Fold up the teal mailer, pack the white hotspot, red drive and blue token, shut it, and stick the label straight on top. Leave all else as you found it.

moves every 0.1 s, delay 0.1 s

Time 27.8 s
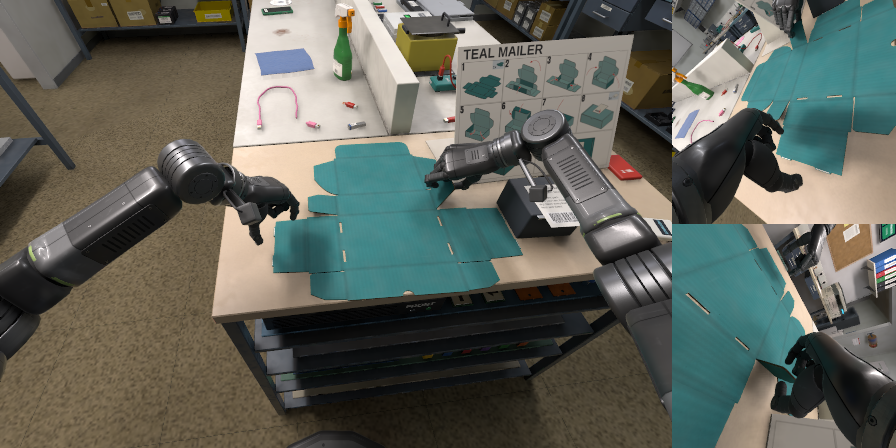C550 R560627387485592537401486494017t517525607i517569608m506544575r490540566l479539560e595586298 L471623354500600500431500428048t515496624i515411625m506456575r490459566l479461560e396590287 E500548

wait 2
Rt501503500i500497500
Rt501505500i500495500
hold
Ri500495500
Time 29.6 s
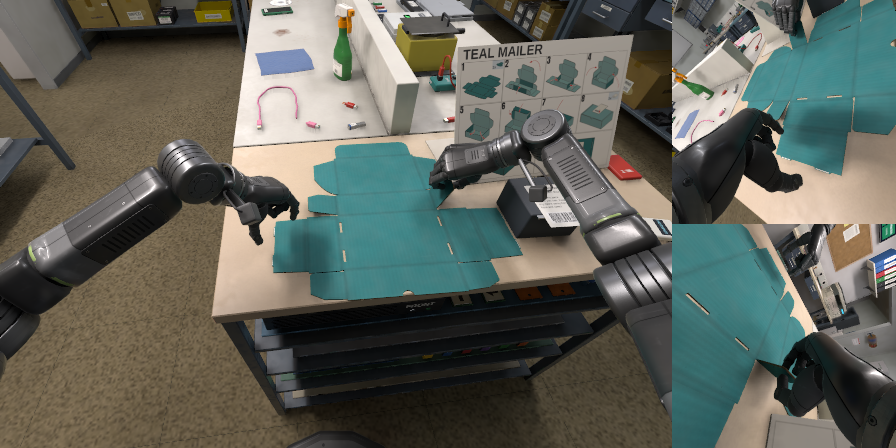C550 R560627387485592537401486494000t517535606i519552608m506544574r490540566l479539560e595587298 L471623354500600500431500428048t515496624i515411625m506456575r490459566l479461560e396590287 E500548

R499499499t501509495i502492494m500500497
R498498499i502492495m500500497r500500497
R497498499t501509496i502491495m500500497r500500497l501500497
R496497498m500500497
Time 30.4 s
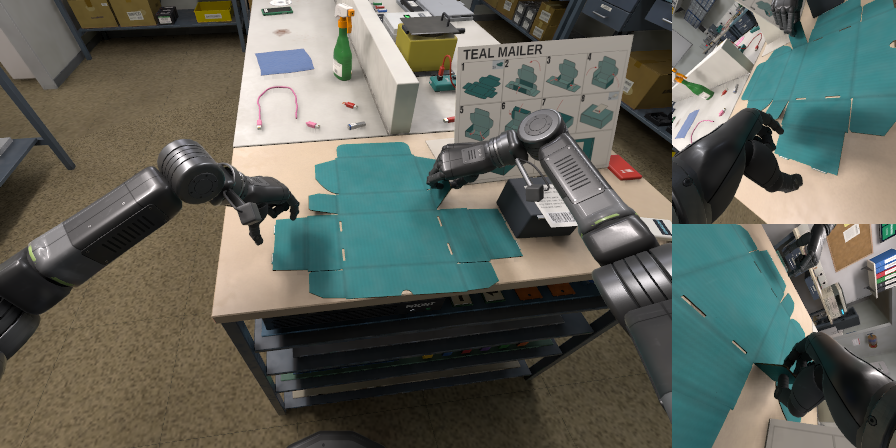C550 R558626387485592537401486494000t518536606i519551608m506545567r490539559l479539554e595587298 L471623354500600500431500428048t515496624i515411625m506456575r490459566l479461560e396590287 E500548

hold
hold
Rm500500497r499501499l500501499
hold
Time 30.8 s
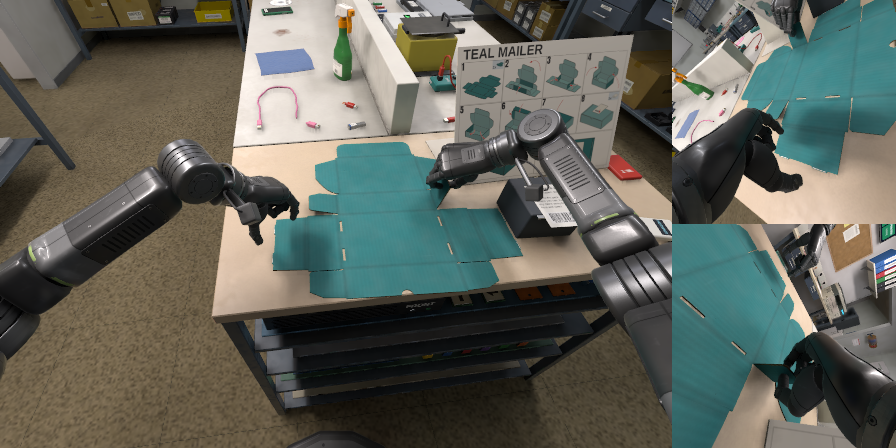C550 R558626387485592537401486494000t518537606i519551608m506545565r490540557l479539552e595587298 L471623354500600500431500428048t515496624i515411625m506456575r490459566l479461560e396590287 E500548

R494499498
R486499497500501499500r500502499l500501499e501501499
R480499496
R479499495500501499500
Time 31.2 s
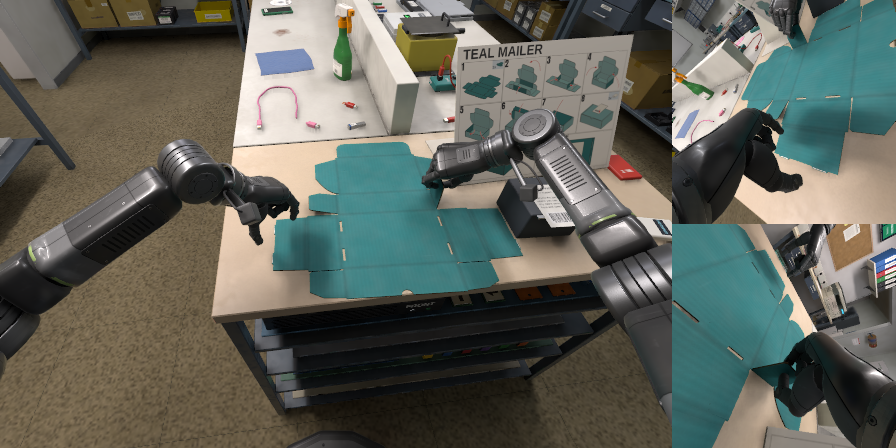C550 R554626386486592537401487495000t517537605i519551608m506545563r490542556l478541551e595587297 L471623354500600500431500428048t515496624i515411625m506456575r490459566l479461560e396590287 E500548

R478499495
R477499495500501500500
R478499496500501499500
R478499496500501499500
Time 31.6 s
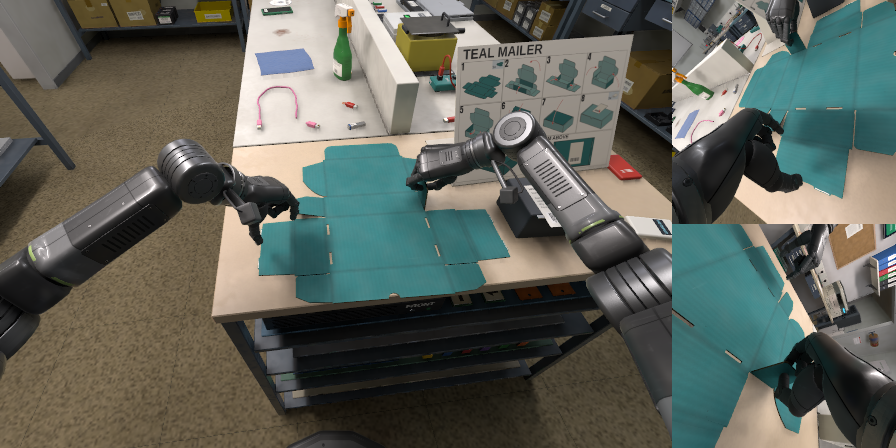C550 R545626385487592537401488496000t517537605i519551608m506545563r490543556l478541551e594589297 L471623354500600500431500428048t515496624i515411625m506456575r490459566l479461560e396590287 E500548

R479499496
R478499496500501500500
R478499496
R478499496500502500500
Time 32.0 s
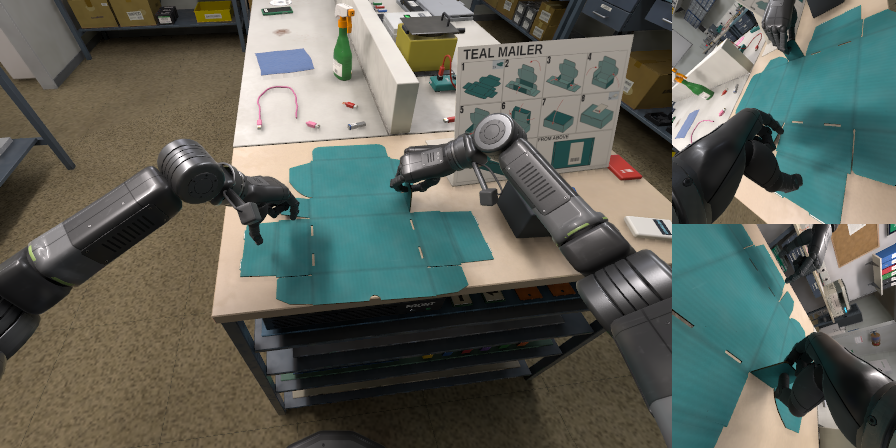C550 R537626383488592537401488497000t517537605i519551608m506545563r490543556l478541551e592591297 L471623354500600500431500428048t515496624i515411625m506456575r490459566l479461560e396590287 E500548

R479499496501502499500
R479498496
R484498497
hold
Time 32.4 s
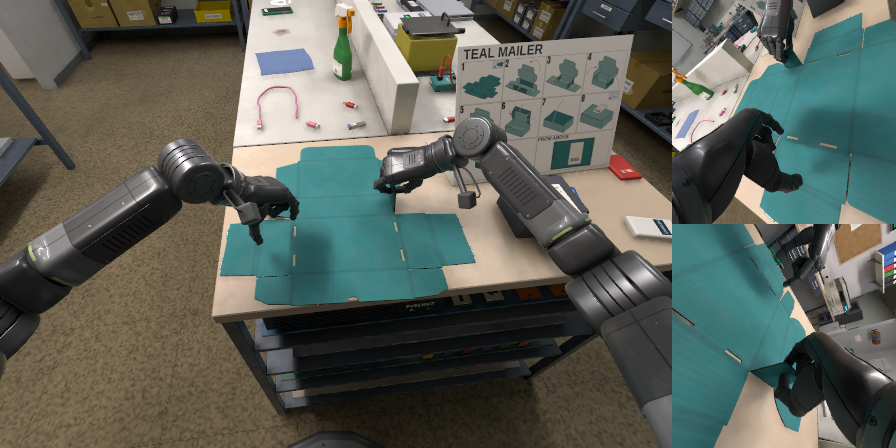C550 R529626382490592538401489499000t517537606i519551608m506545563r490543556l478541551e589592298 L471623354500600500431500428048t515496624i515411625m506456575r490459566l479461560e396590287 E500548

hold
Rt502507497i502491493l500501500
hold
hold
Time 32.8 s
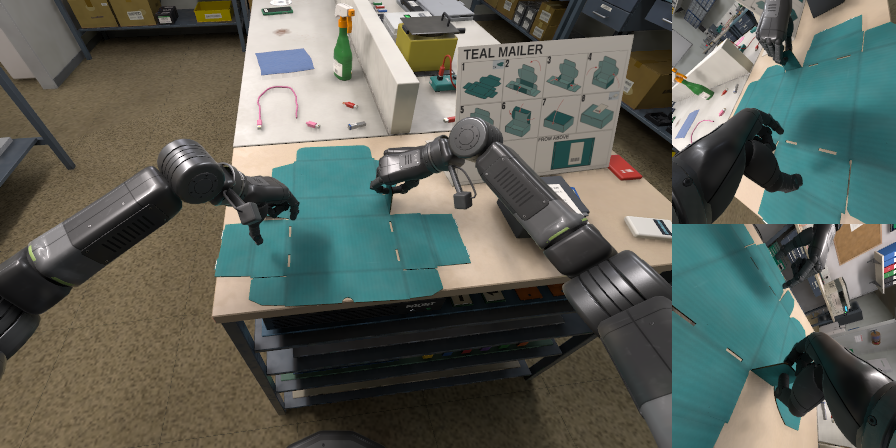C550 R529626382490592538401489499000t517537606i519551608m506545563r490543556l478542551e589592298 L471623354500600500431500428048t515496624i515411625m506456575r490459566l479461560e396590287 E500548

hold
L503505491500499500500
L505510482500497500500
L507513477500497500500
L506512478500497500500
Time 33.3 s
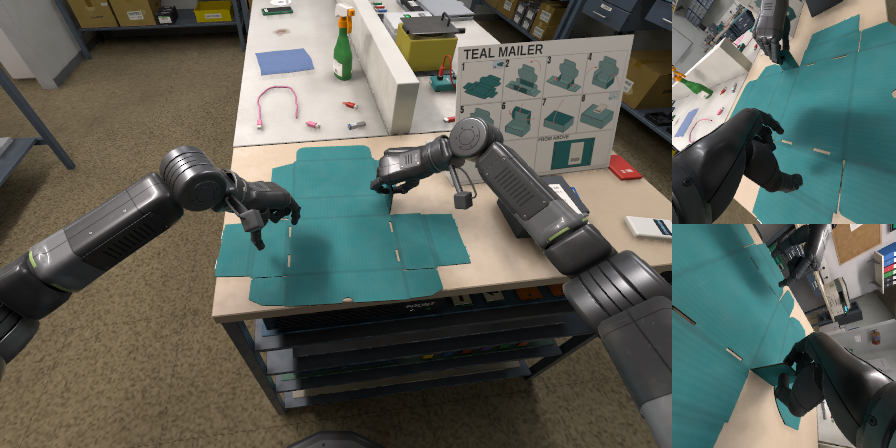C550 R529626382490592538401489499000t517537606i519551608m506545563r490543556l478542551e589592298 L472626350500600500432500426048t515496624i515411625m506456575r490459566l479461560e395592284 E500548

R500499499 L505513484
L503512490500499500500
L501511495
L500509498
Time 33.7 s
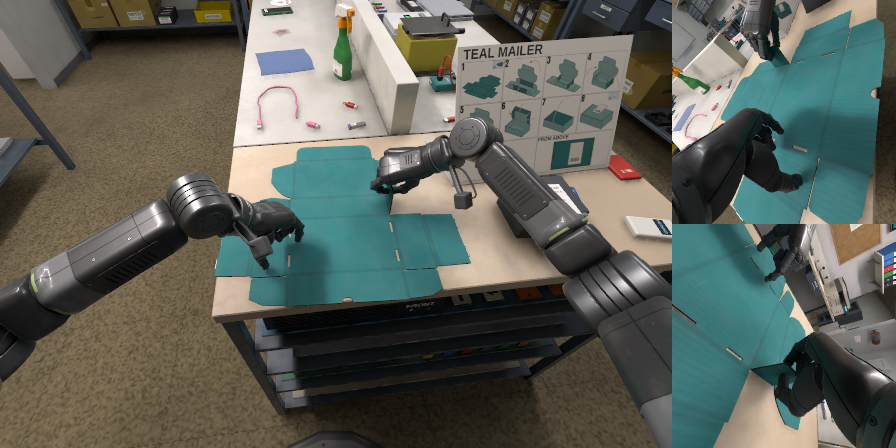C550 R529626382490592538401489499000t517537606i519551608m506545563r490543556l478542551e589592298 L474631344500600500434500425048t515496624i515411625m506456575r490459566l479461560e394595281 E500548

L500506499
Lt500499500
hold
L499506499
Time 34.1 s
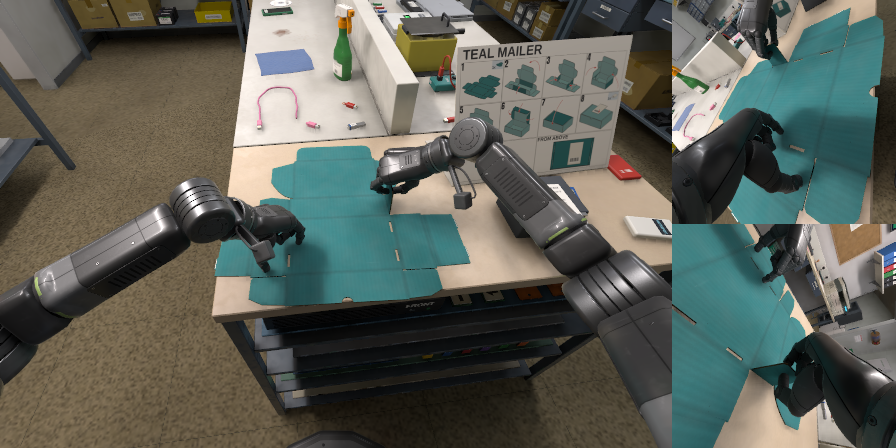C550 R529626382490592538401489499000t517537606i519551608m506545563r490543556l478542551e589592299 L474632345500600500434500425049t515498624i515411625m506456575r490459566l479461560e395595282 E500548

Lt500498500
R499498500497502500500t501504499i501495497 Lt500497500
R497498500493506500500t501500500i500499500
R495497501490508500500t500499500i500501500 Li501499500
R494497501489509501500t500498500i500502500 Lt499496500
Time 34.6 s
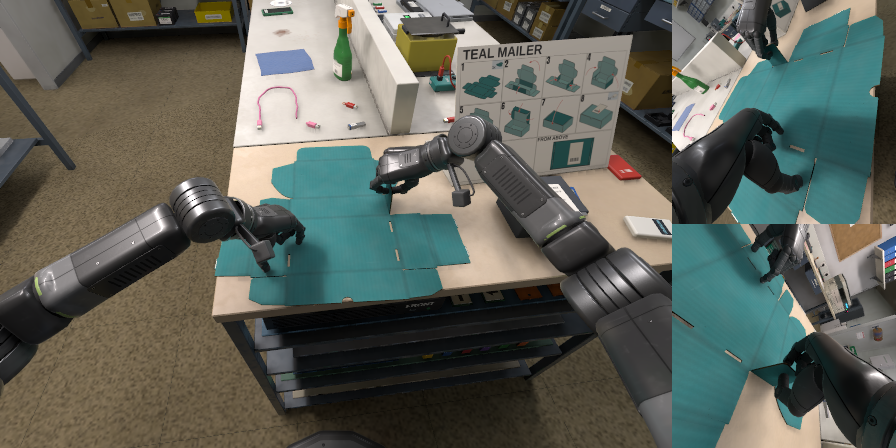C550 R528626382492594533401489505000t518537606i520551608m506545563r490543556l478542551e587591300 L474632345500600500434500425049t515498624i515411624m506456575r490459566l479461560e395595282 E500548

R494497501489509501500t500498500i500503500
R495497501489509501500t500497500i500503500
R495497501489509500500t499492500i498511500m500499504r500500503l501498502 Lt499496500
R495497501489509500500t499484499i498516499m500498507r500499504l500499503
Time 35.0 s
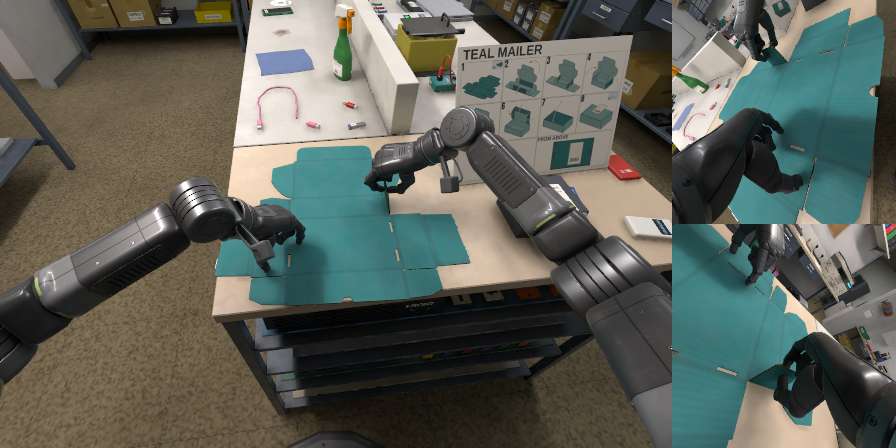C550 R526625382493598518402490519001t518533606i520554608m506545563r490543556l478542551e584588303 L474632345500600500434500425049t515497624i515410624m506456575r490459566l479461560e395595282 E500548

R493497502490511501500t498479500i497519499m500499509r500498507l501498506
R488498502491514502500t498486503i498515500l500500504e494496504
R485501503494516502500m500501504r500500503e496499502
R483505503496518502500i499504500m500500502r500500502l500500502 Lt498495500
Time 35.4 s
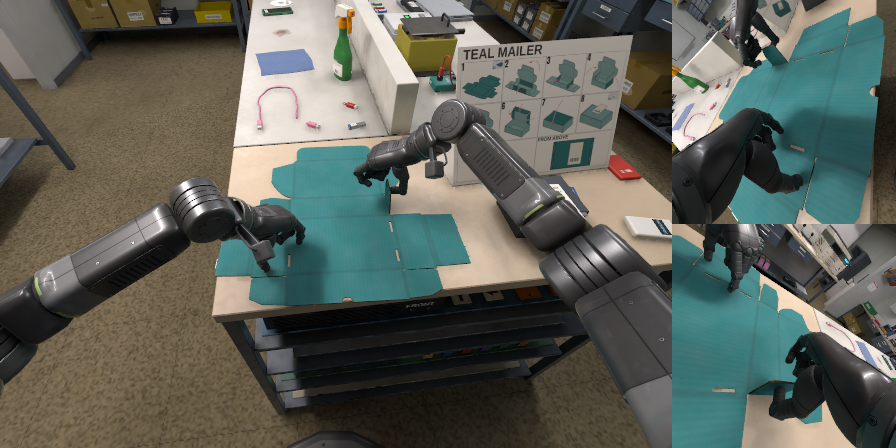C550 R522624383494600506407492536030t515514608i516575608m506543572r490541563l478540556e581586305 L474632345500600500434500425049t515497624i515410624m506456575r490459566l479461560e395595282 E500548

R484510503498519502500t500499502m500500502r500500502
R487515502499519501500
R491519503500519500500r500500502l501500501
R494523502500519500500 L500506499
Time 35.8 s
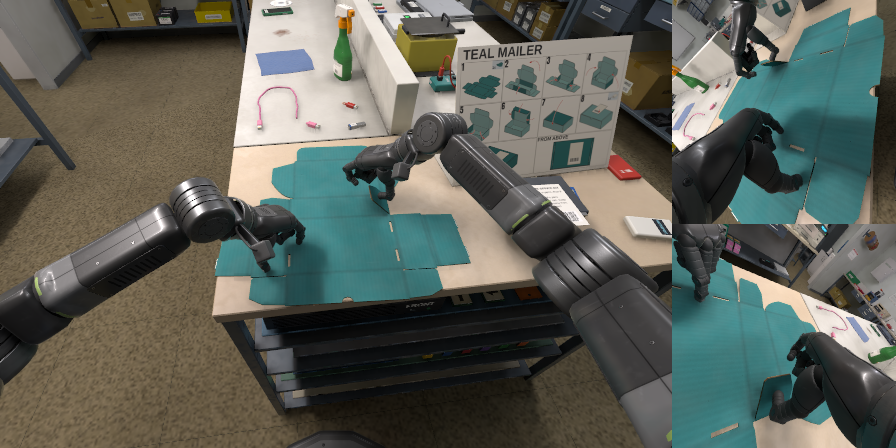C550 R516629384494600504420492559033t515512610i516577608m506543574r490541565l478540558e580590304 L474632345500600500434500425049t515497624i515410624m506456575r490459566l479461560e395595282 E500548

R496518502501514500500 Lt498495500i500501501
R499510501501507500500r500499500l500499501
R499507500500502500500t501501501 L500506499500500500500
hold
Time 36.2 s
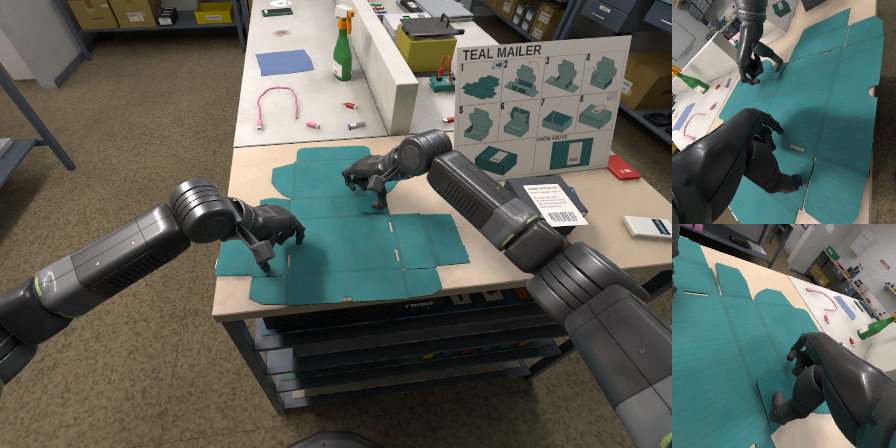C549 R515634386495600506431492572033t514512610i516577608m506543574r490540566l479539559e579593303 L474632345500600500434501425048t514496623i514410625m506456575r490459566l479461560e395595282 E500548

Rt502501501 Lt499495500
R500504500
R504493499500497500500 Li502502500
R510480498500493500500 Lt499495501
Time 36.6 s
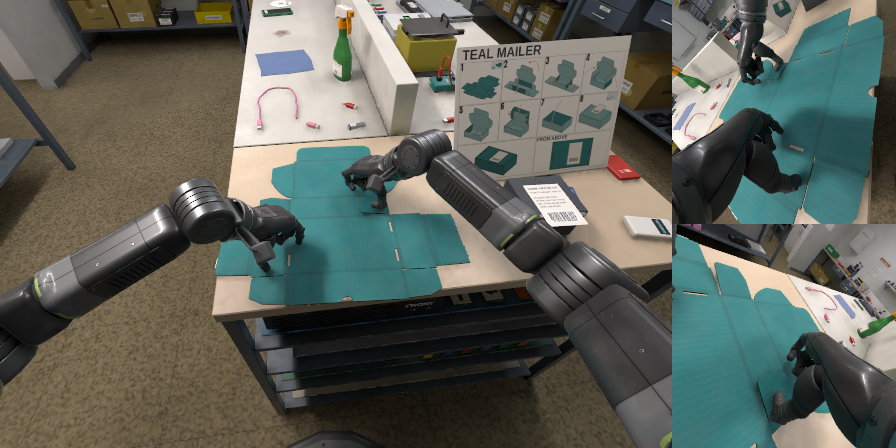C550 R515634385495600505431493572033t514513610i516577608m506543574r490540566l478539560e579592303 L474632345500600500435501424048t514496623i514410625m506456575r490459566l479461560e395596282 E500548

R519466493501489501500t502501501
R525461484501487501500 Li501502500
R529469473500486500500t500500499
R529480464500485500500t499501497
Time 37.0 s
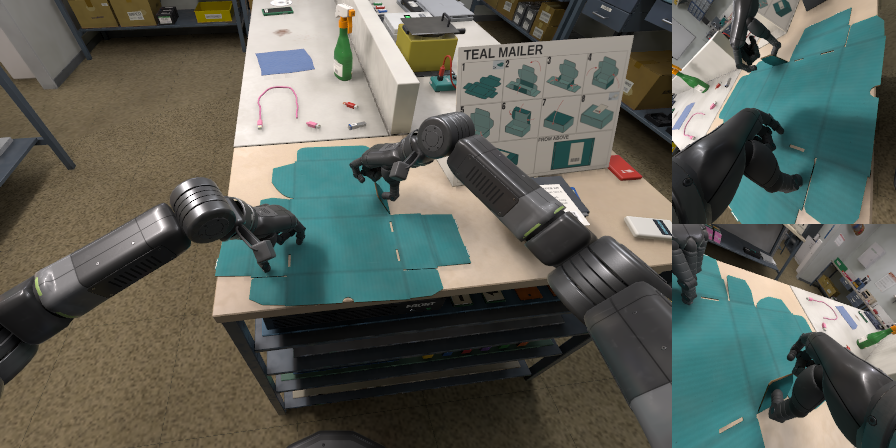C550 R523621380494600505421492560032t517514611i516577608m506543574r490540566l478539560e590588300 L474632345500600500435500424049t514497624i515410625m506456575r490459566l479461560e395595282 E500548

R527495457499486500500t499502496
R525504453499486500500t500503497e537504472
R524508451499487500500
R524509451499487500500 Lt499493500
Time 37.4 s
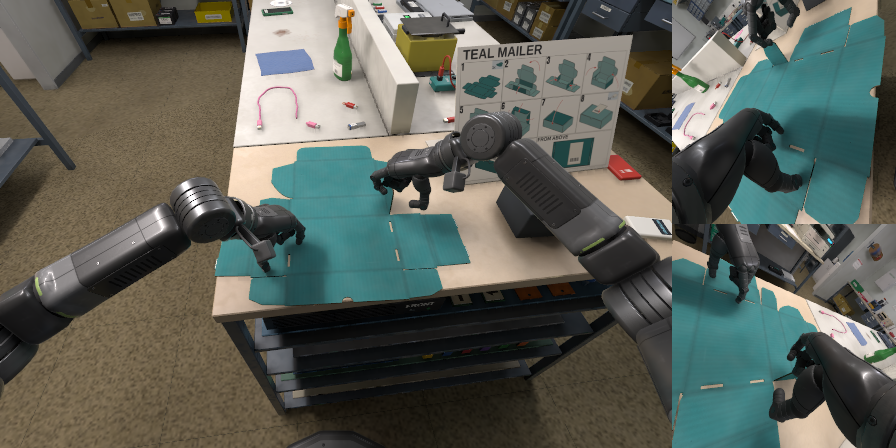C550 R534620363493600504410492544029t516516607i516577608m506543574r490540566l478539560e604590290 L474632345500600500435500424049t514497624i515410625m506456575r490459566l479461560e395595282 E500548

R523510451499488500500
R522513452499488500500
R518521454499490500500
R514526459499493500500 Li500502500
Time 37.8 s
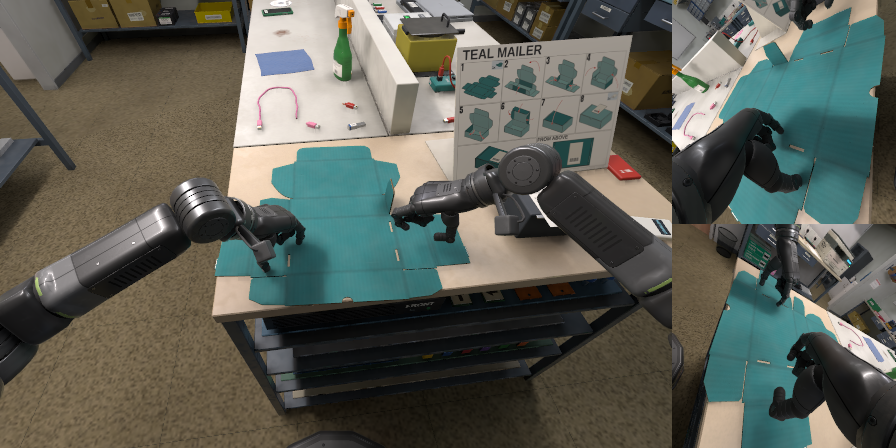C550 R543624344493600503404492529029t516517607i516577608m506543574r490540566l478539560e616591276 L474632345500600500435500424049t514497624i515410624m506456575r490459566l479461560e395595282 E500548

R508519473 Lt499493500
hold
hold
R499500501
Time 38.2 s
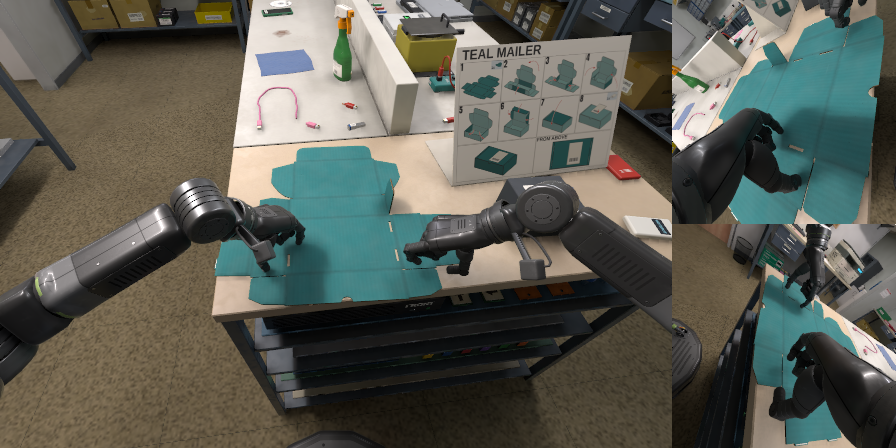C550 R546630335492600502403492525029t516517607i516577608m506543574r490540566l478539560e619591270 L474632345500600500435500424048t513496624i515410624m506456575r490459566l479461560e394595282 E500548

hold
hold
R500500501
R500501502
hold
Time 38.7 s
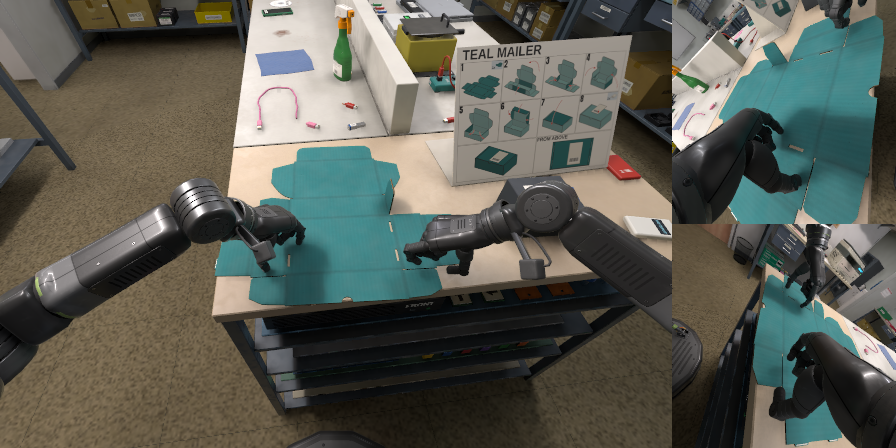C550 R546631335493600502403492525029t516517607i516577608m506543574r490540566l478539560e619591270 L474632345500600500434500424049t513496624i515410624m506456575r490459566l479461560e395595282 E500548

R499500501
Li501503501
Lt500492501
hold
R499502500
R498507500 Lt500493500
R497512500 Li501502500
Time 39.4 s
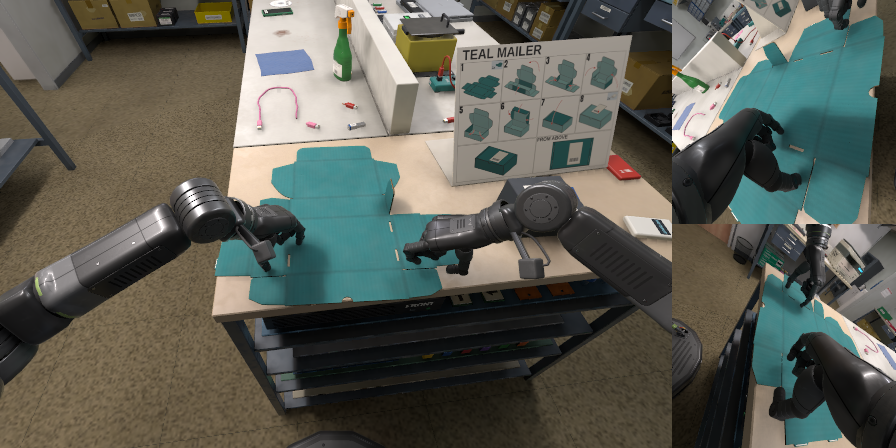C550 R546631336493600502403492525029t516517607i516577608m506543574r490540566l478539560e619592270 L474632345500600500435500424046t514494624i515411625m506456575r490459566l479461560e395595282 E500548

R496513500
R496510500
R495505500
R494502500 Lt499496500
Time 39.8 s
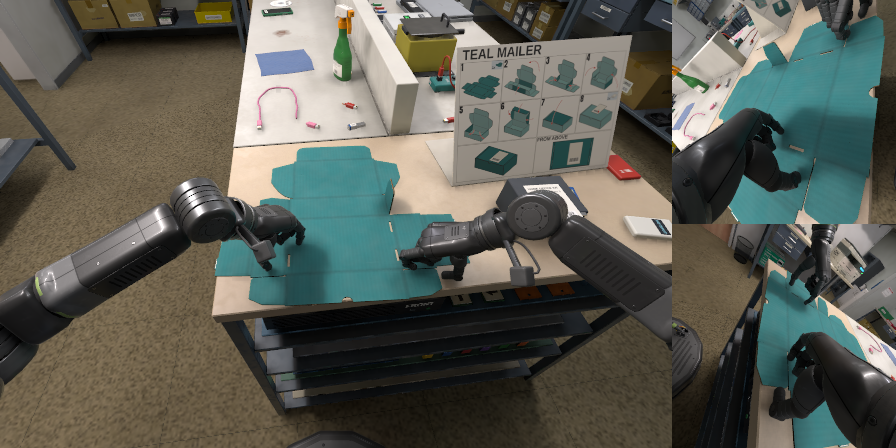C550 R544636335492600502403492525029t516517607i516577608m506543574r490540566l478539560e618594270 L474632345500600500435500424044t514492624i515411625m506456575r490459566l479461560e395595282 E500548

R492500500 Li500501500
R492498500 Lt499497500
R493495500 Lt500497500
R494493500 Lt500497500i501500500
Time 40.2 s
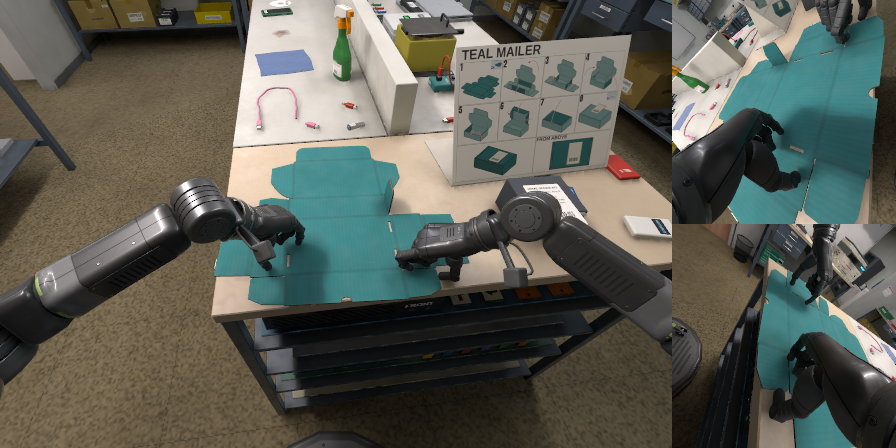C550 R542636335493600502403493525031t516515608i516577608m506543574r490540566l478539560e617594271 L474632345500600500435500424044t513492624i515412625m506456575r490459566l479461560e394595282 E500548

R495491500t500503499
R494489500t500504498 Li501499500
R493488500
R491486500
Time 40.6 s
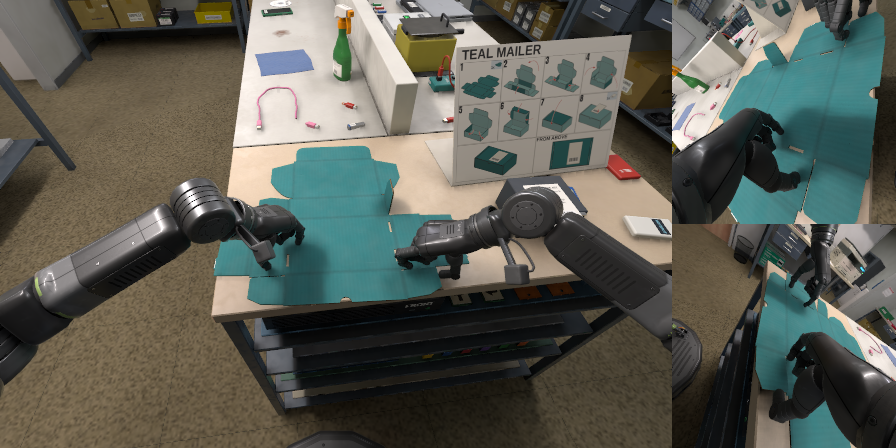C550 R542633335493600502403493525031t516514608i516577608m506543574r490540566l478539560e617593272 L474632345500600500435500424044t513493623i515412624m506456575r490459566l479461560e394595282 E500548

R490485500t501504498
R490487500t501505497 Lt502497501i501499501
R492492501
Li501498501
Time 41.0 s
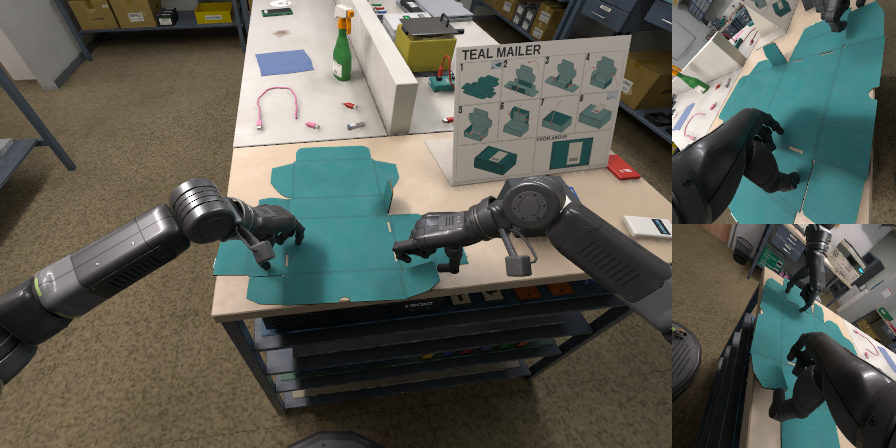C550 R540628335493600502403493525029t517516607i516577608m506543574r490540566l478539560e617592274 L474632345500600500434500424044t512493624i515411625m506456575r490459566l479461560e394595282 E500548

Li501498500
Lt502498500
R496502500500500501500t499502499 Li501498499
R505505500501500503500 Lt502499500
